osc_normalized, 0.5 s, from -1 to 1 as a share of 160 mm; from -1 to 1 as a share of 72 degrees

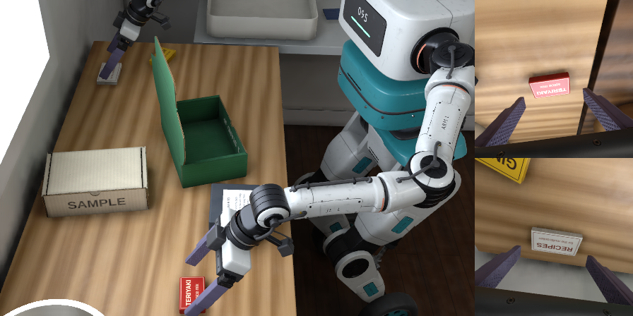R 718 -406 49, 50 -16 -85, 29 96 0, 127. L 672 435 48, 51 -13 -85, 24 97 0, 112. Base. Camera 829 1148 1024, -24 -71 -66, -96 29 3

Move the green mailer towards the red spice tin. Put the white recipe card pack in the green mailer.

[0.001, -0.003, -0.144, 0.000, 0.000, 0.000, -0.78, 0.001, 0.001, -0.139, 0.000, 0.000, 0.000, -0.47, 0.000, 0.000, 0.000]
